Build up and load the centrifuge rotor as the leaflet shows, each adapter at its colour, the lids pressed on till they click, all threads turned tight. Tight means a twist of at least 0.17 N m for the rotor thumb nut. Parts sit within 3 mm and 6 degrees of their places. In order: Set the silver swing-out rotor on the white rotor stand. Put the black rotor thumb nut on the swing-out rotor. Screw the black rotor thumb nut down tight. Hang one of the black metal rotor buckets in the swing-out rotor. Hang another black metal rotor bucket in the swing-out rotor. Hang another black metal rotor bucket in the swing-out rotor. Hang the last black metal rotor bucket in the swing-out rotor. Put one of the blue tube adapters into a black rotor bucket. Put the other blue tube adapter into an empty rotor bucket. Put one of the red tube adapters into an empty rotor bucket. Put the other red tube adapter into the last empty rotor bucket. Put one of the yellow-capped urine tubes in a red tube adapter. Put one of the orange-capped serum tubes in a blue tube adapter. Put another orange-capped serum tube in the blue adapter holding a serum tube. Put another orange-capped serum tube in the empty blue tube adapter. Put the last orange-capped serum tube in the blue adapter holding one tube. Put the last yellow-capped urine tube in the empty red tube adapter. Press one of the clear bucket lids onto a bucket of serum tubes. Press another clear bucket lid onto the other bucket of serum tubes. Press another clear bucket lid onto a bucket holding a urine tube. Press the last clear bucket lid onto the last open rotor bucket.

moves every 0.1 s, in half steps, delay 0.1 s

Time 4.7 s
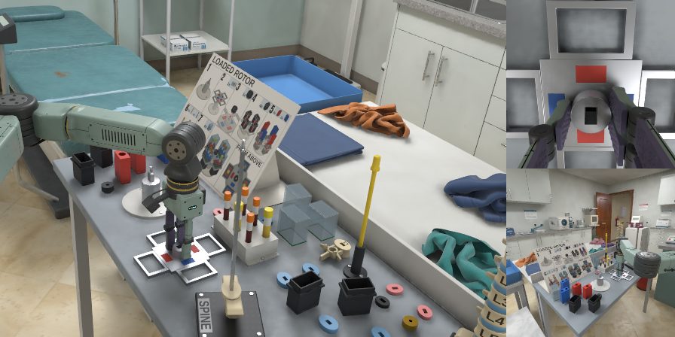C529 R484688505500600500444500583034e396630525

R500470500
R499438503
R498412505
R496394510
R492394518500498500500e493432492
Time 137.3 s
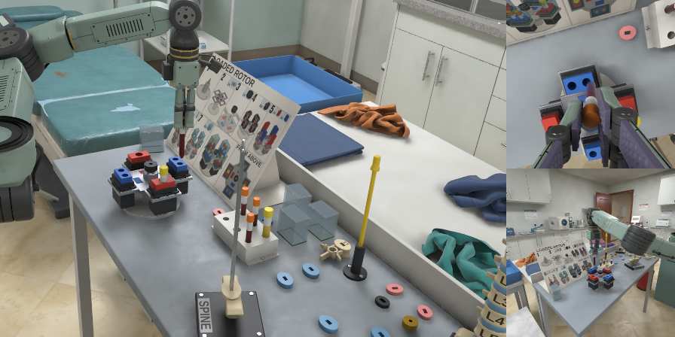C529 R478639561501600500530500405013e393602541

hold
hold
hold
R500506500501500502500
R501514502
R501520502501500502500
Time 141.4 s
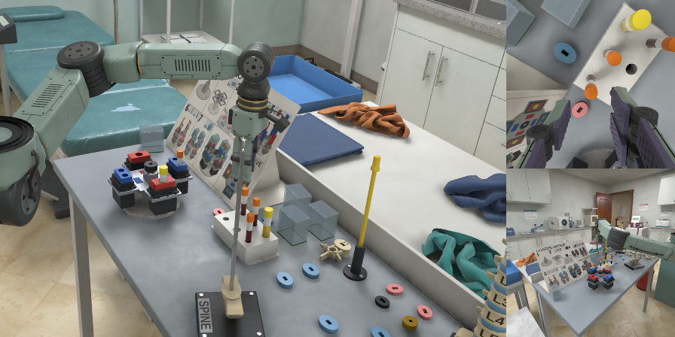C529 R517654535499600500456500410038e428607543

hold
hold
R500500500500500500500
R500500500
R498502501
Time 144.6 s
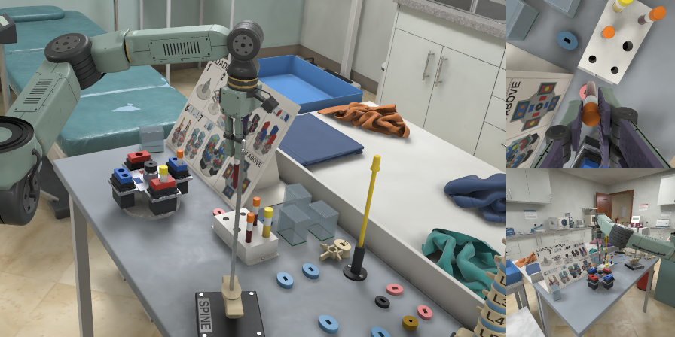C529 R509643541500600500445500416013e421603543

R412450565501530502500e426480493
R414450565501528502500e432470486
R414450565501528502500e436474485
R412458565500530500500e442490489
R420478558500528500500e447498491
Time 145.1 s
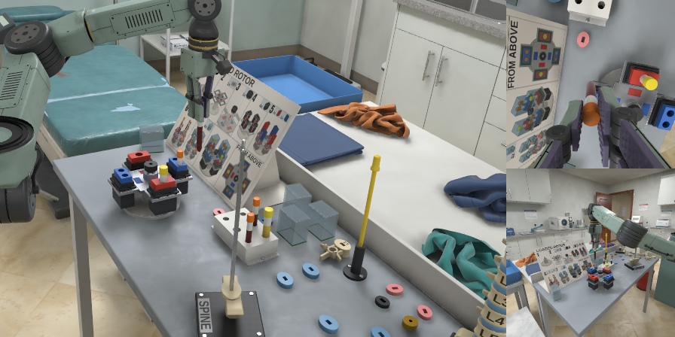C529 R486630558500600500425500433013e402598541

R445528541501522502500e451500491
R472570522501514502500e462512498
R491576506
R496552501
R500522500500500500500
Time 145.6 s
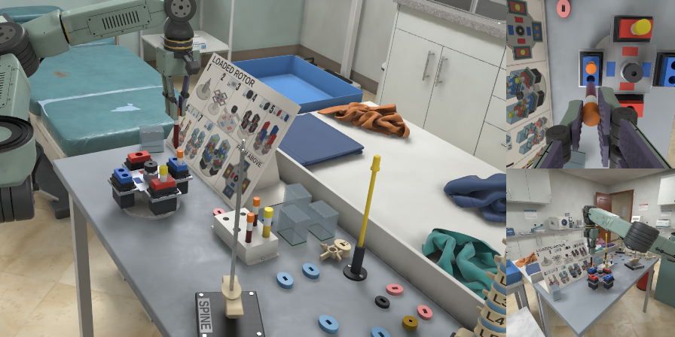C529 R474637567500600500416500446013e391600540

hold
hold
hold
R500508500
R501516497503500501500
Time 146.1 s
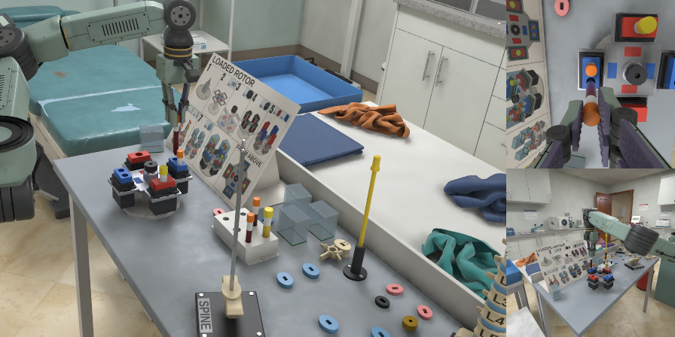C529 R474640567500600500416500446013e390602541

R500526500
R500530500
R498544501
R500556500
R500560500
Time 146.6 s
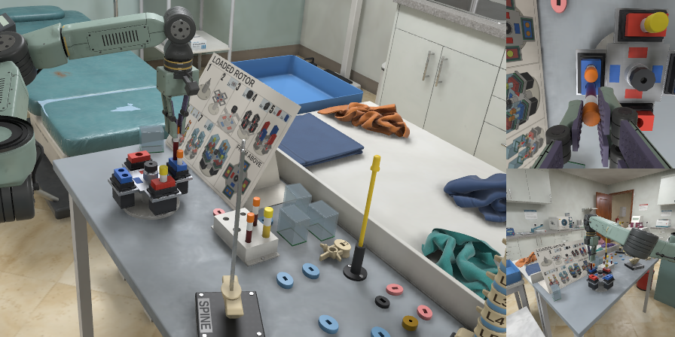C529 R474649567500600501415500447013e389605541

R500560500
R498546501
R498532501
R500516500
hold
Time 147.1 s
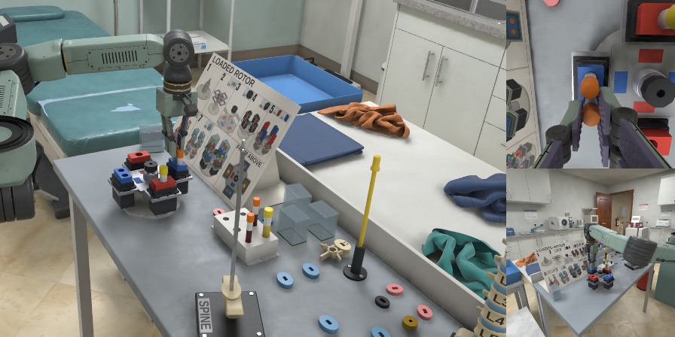C529 R474660567500600501416500447013e388611542

hold
R500500500500500500513
hold
hold
R500500500
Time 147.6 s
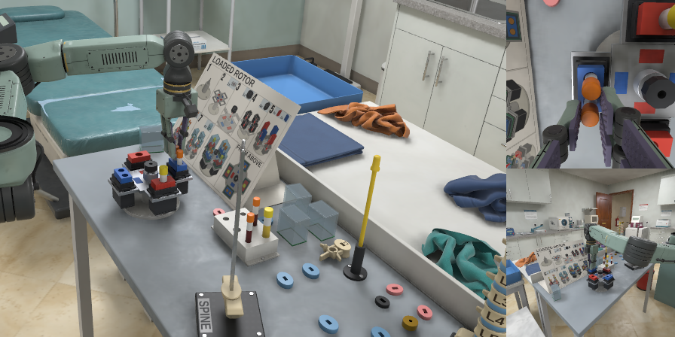C529 R474661567499600501416500447021e388611543

hold
hold
R500496500
R500486500
R502470499500500500511
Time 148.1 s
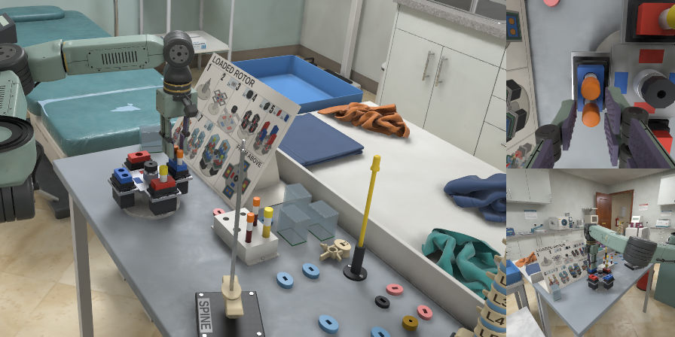C529 R474660567500600501416500446026e387611543

R507446495
R519432484
R543440461
R566460444
R578484432
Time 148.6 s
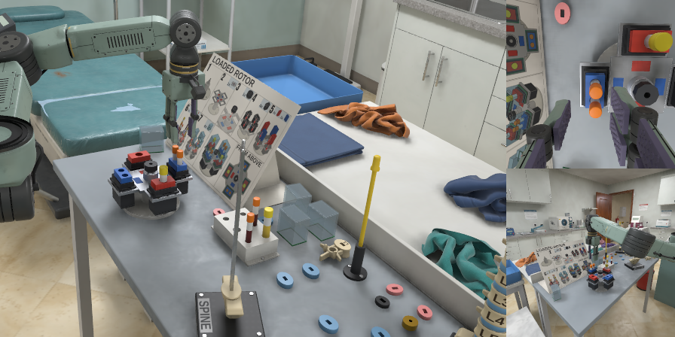C529 R480647562500600501416500446037e392605542

R580500431
R580512431
R582518430
R579522429497500499500
R578522432
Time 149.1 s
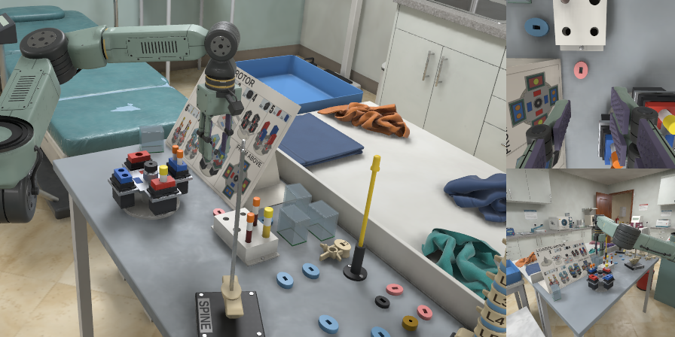C529 R500648544499600501416500447037e410602543

R580522431
R578522432
R572520437
R561518448
R545512462
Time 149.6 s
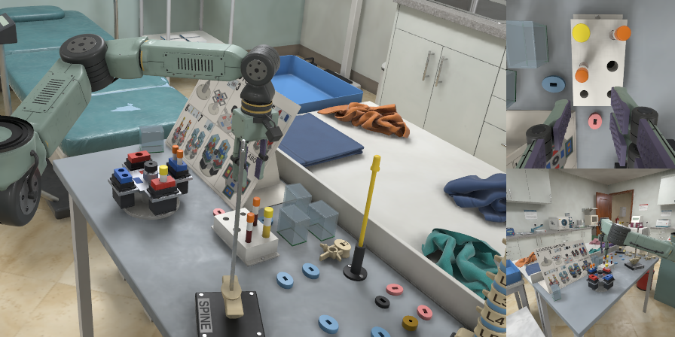C529 R520654527499600500416499446037e430603542

R527508476
hold
R503500497
hold
hold
R499506503
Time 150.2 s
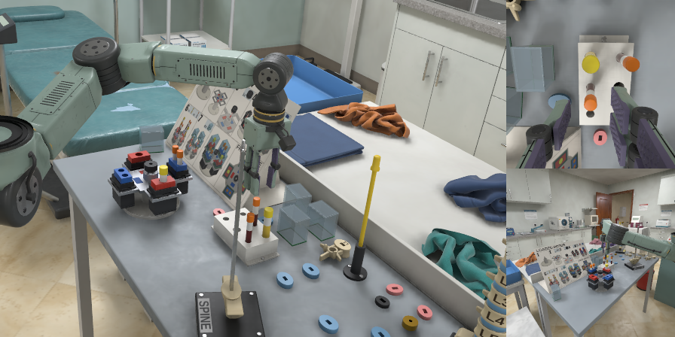C529 R525655523500600500416500446037e437603540

R496516506
R493528509
R493538509
R493544509
R496544506500500500485
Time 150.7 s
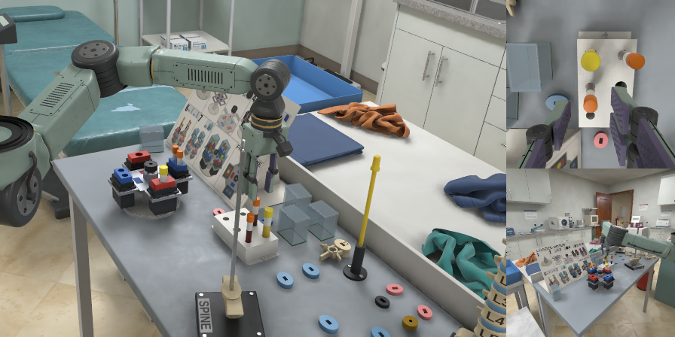C529 R524660524500600500415500447037e435606541

R499532503
R500522500
R500512500
R500504500
hold
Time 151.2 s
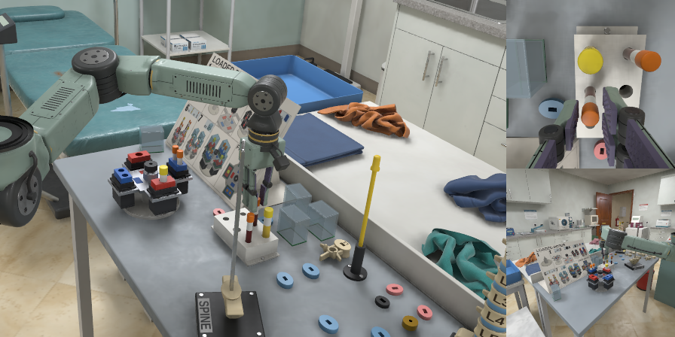C529 R523668525500600500416500447022e435609542

R500498500500500500490
hold
hold
hold
R500500500500500500496
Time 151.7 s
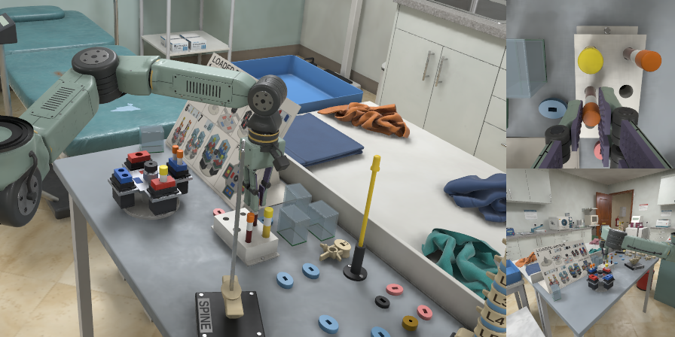C529 R523668525500600500416500447014e435609542

hold
hold
R500486500
R498468501
R496438500
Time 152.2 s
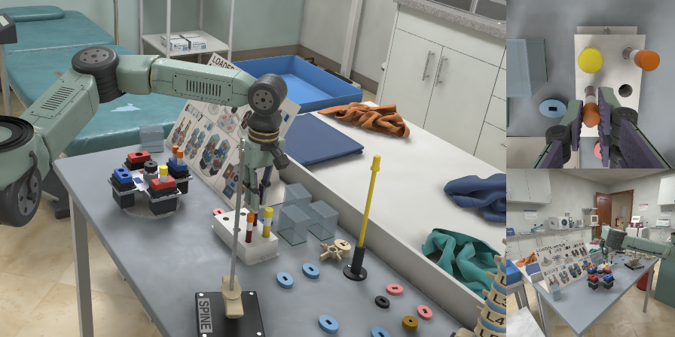C529 R523666525500600500415500447013e435609542

R485420495
R451428481
R415450470
R396470466
R399476467
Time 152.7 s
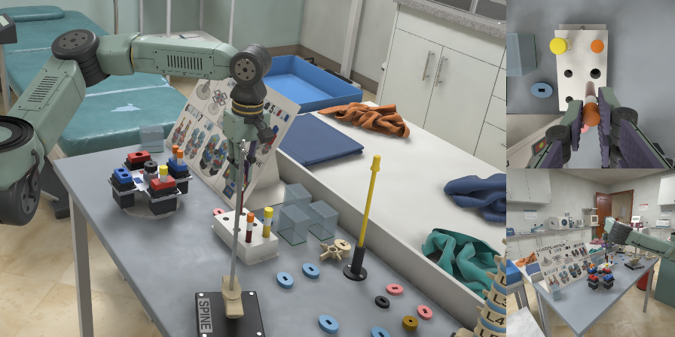C529 R511650521501600501416501447013e426601542

R408482470
R416484478
R408484490
R393480502
R386478522
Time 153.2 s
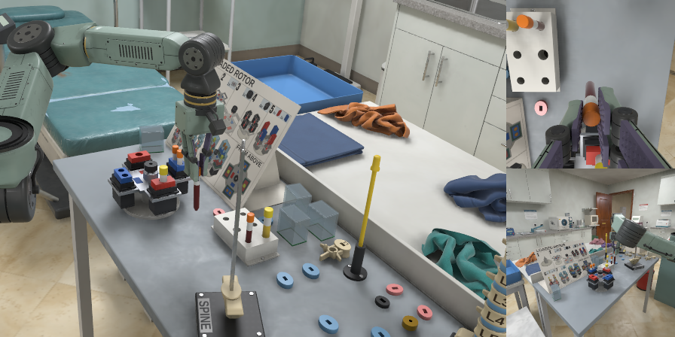C529 R488645515500600501415501447013e405598542

R393476541
R404480556
R417482561e407504466
R428484563e419486459
R435486563e434492464
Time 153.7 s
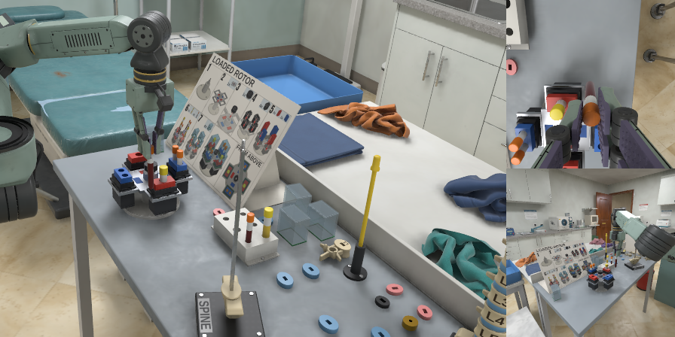C529 R463640527500600500415500447013e378602536

R436492567e441506470
R435498569e439496462
R448506553e454492467
R469514530e474500483
R488514513e490506496
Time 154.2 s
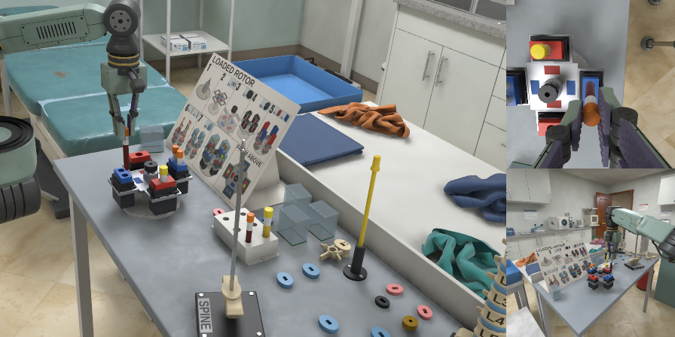C529 R448639542500600500416500446013e363601527

Re497502499
hold
hold
R504508499
R504516499501500502500
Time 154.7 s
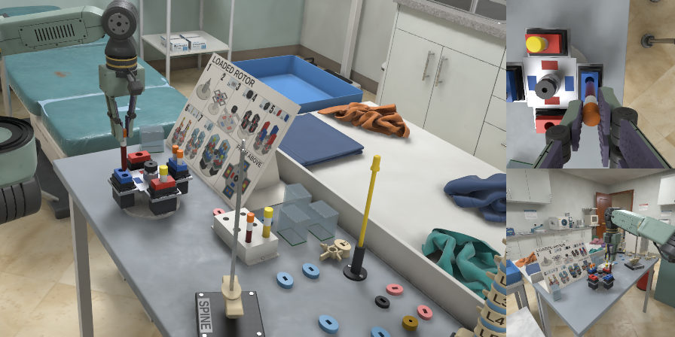C529 R447640543500600500416500447013e361601526

R504526499
R502530499
R500542500
R500554500
R500562500
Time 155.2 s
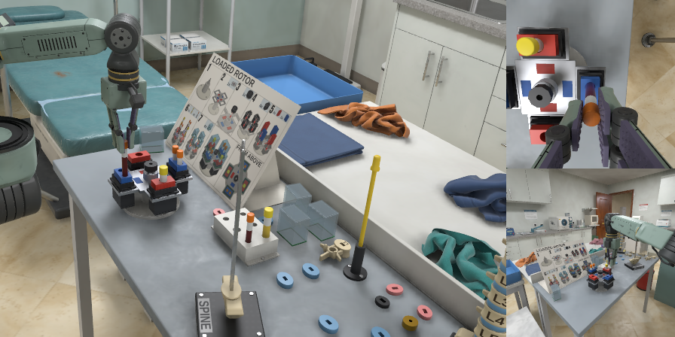C529 R448648543499600500416499447013e361604527

R500560500
R498546501
R499530498
R499514498
hold
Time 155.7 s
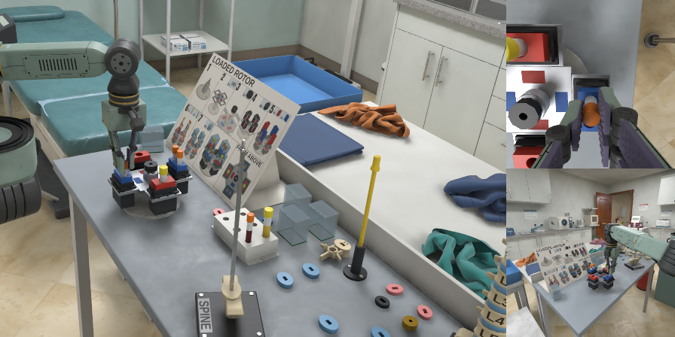C529 R448660543499600500415499447013e360610529

hold
R500502500500500500513
hold
hold
hold
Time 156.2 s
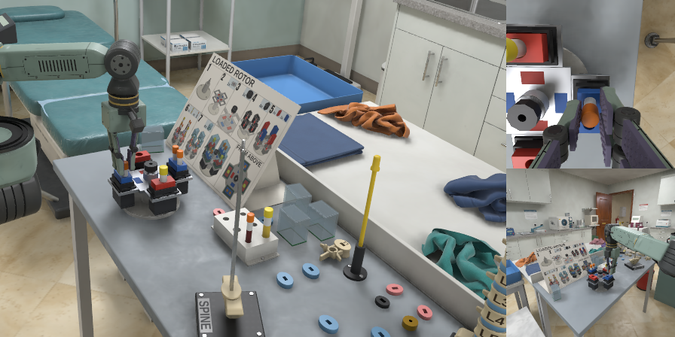C529 R448661543499600501416500446020e360611528

hold
R501490502
R501478502500500500505
R506454498
R514432492
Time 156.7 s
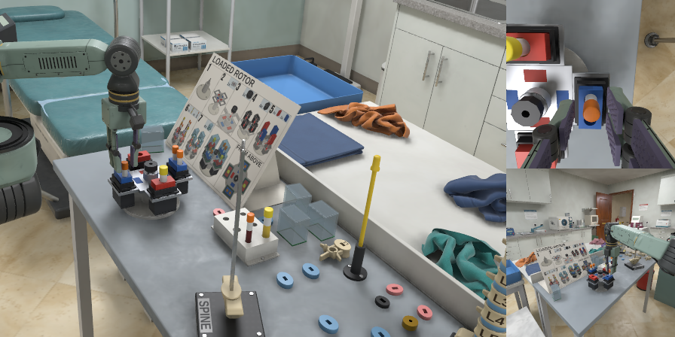C529 R448658543499600501416500447032e360610528

R539432480
R568448466
R590472455
R599492452e590462531
R601506451499500498500
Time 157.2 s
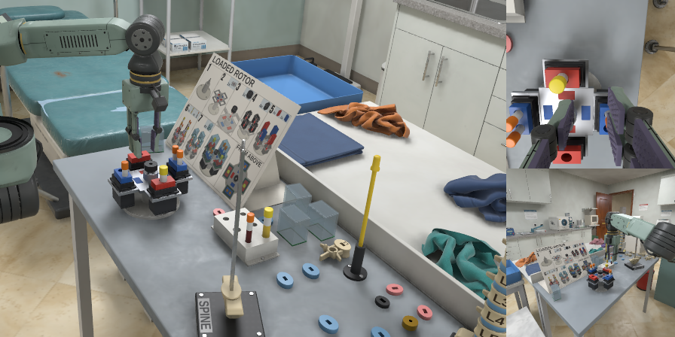C529 R463645535499600501416499447032e372600533

R601514451
R601518451e600496529
R601520451e610520533
R601520451e610522527
R597520452
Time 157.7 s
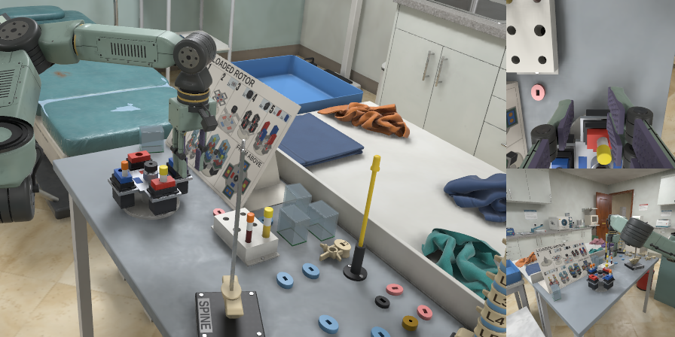C529 R488649523499600500416499446032e398597540

R597520452
R599520452
R595518453
R588516456
R568512466
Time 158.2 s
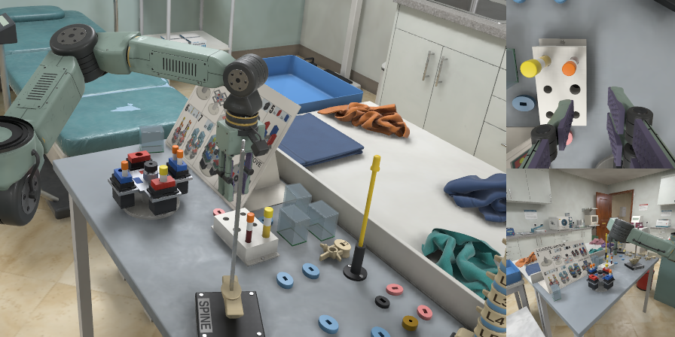C529 R513653511499600500416499446032e426598541

R546510480
R522504491
hold
R500500500499500498500
hold
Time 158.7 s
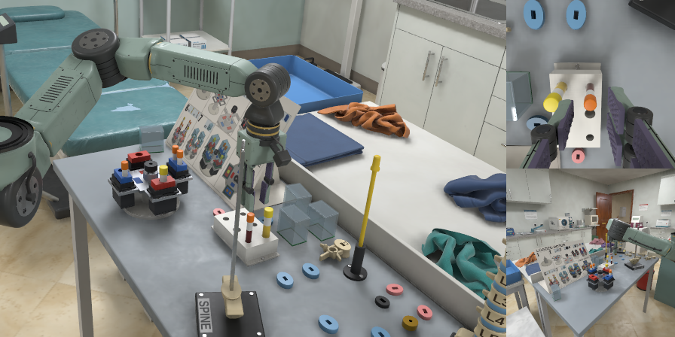C529 R521655506499600500416500446032e437598538

hold
R499504503
R498512505
R495524509
R494536511
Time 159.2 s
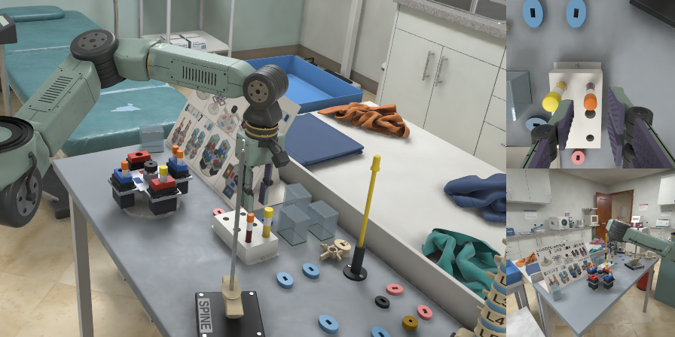C529 R521657507500600500416500446032e437599539

R495542509
R496546506500500500491
R499536503
R499528503
R498514501
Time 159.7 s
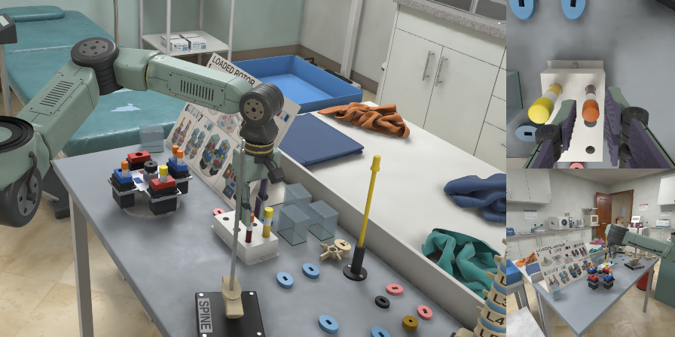C529 R520666509500600500416500446023e435604541

R500506500
hold
R500500500500500500489
hold
hold
hold
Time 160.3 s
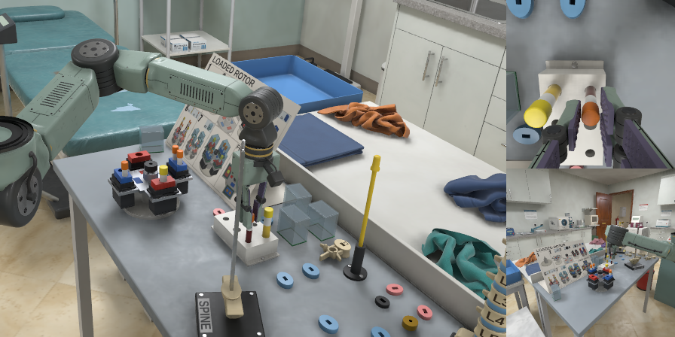C529 R520668509500600500416500446015e435604541

hold
hold
R500484500
R502466499
R500436500
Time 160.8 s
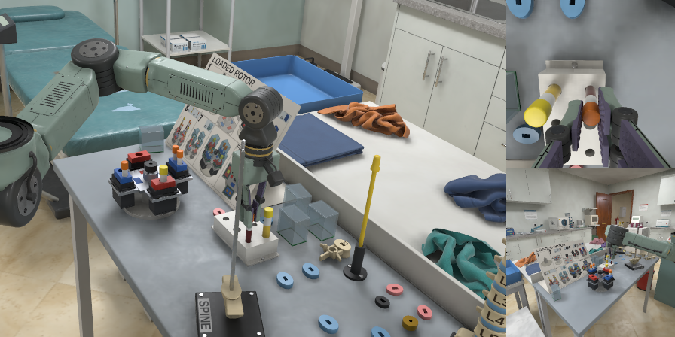C529 R520667509500600500416500446013e435604541

R494414502
R471406514500502500500
R445414529500506500500
R422430542500508500500
R409446547500510500500
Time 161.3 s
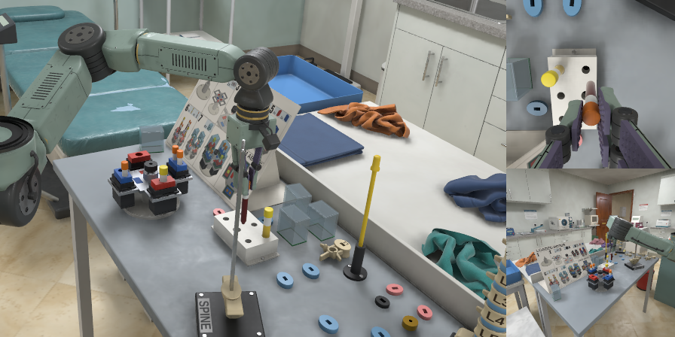C529 R514647512500600500415500448013e429596539

R402454552500510500500
R402458552499510503500
R399458554499510503500
R399458554501510502500
R402458550501510502500
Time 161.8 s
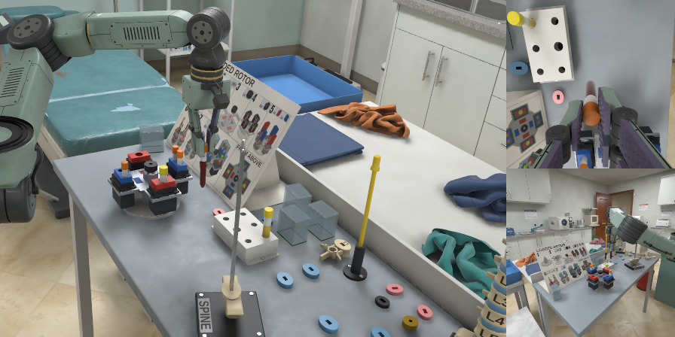C529 R490634524501600500410501455013e403595540

R401456553501510502500
R401458553499510503500e418506479
R401458553499510503500e414484463
R402460552499510503500e419484459
R404468551501510502500e422486456
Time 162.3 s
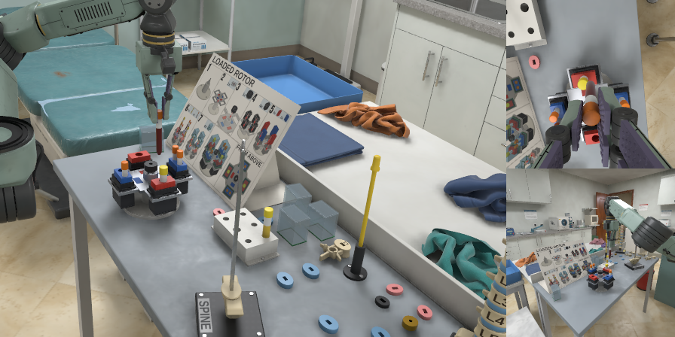C529 R465623537501600500407501464013e381596535

R413508548501508502500e426504461
R428552540501508502500e429510462
R454586525e443518471
R477592513e462524485
R491576504e478528498
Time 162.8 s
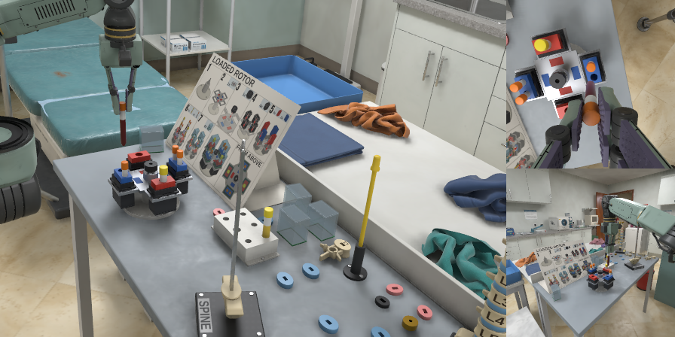C529 R445628548500600500405500470013e363596525

R496550501e488522503
R500522500
hold
hold
R500500500
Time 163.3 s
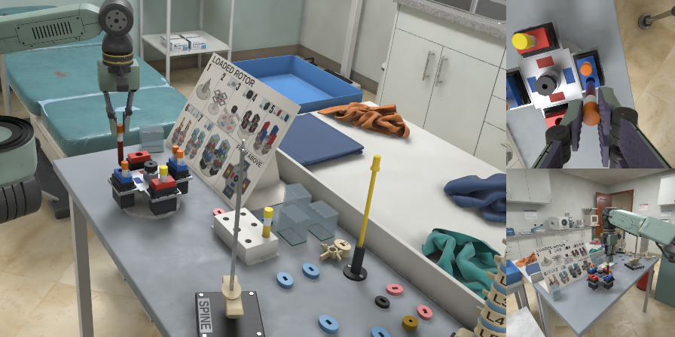C529 R444640548500600500405500470013e360601525

R500502500
R500508500
R502516499
R502524499
R500532500503500501500
R500542500
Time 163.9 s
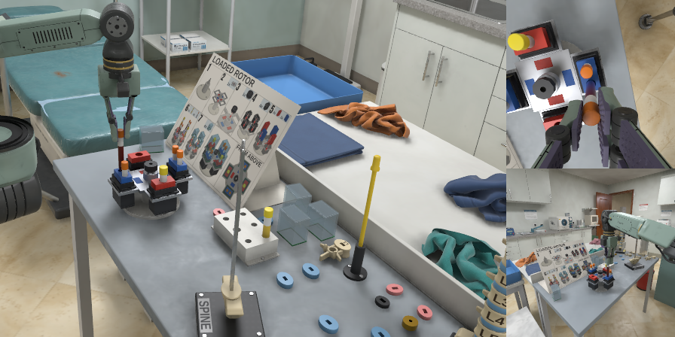C529 R445644548500600500405500470013e359602526

R499552498500500500500
R500560500
R498560501
R500550500
R500532500
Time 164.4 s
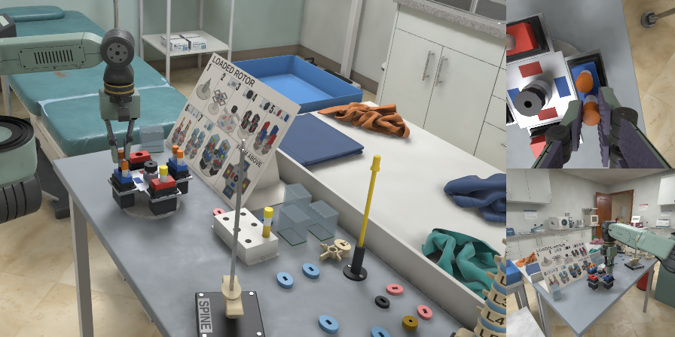C529 R444658548499600501405500470013e358608527

hold
R500504500
hold
hold
hold
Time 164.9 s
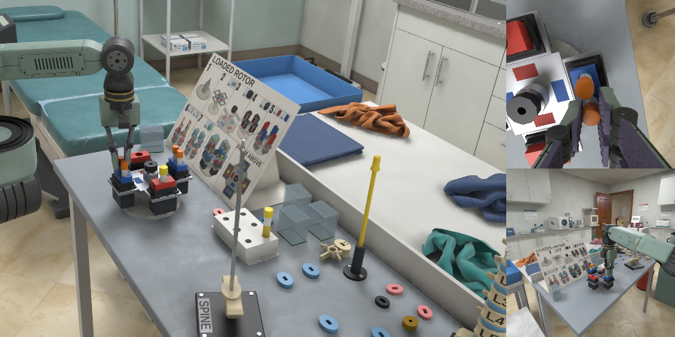C529 R444661548500600501405500470013e357611527

hold
hold
hold
hold
R500500500500500500513
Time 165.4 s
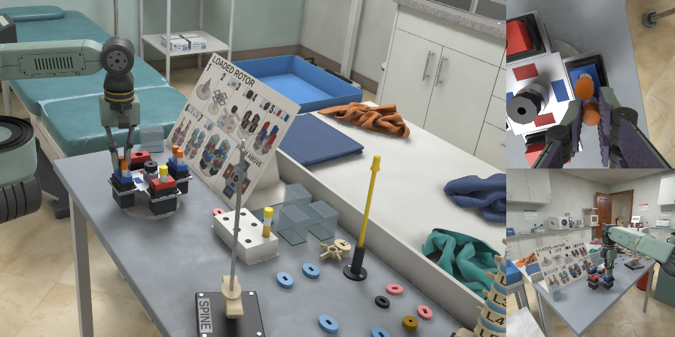C529 R444661548500600501405500470013e357611527

hold
hold
hold
hold
R500500500
